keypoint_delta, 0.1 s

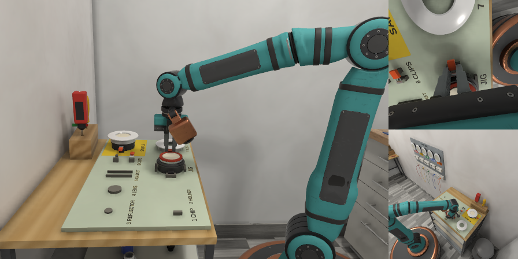R -60 364 921, 0 100 0, 99 0 11, 13. Camera 418, 2 30 95, 100 -6 0

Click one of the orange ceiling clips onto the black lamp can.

R501510500511500502486500499
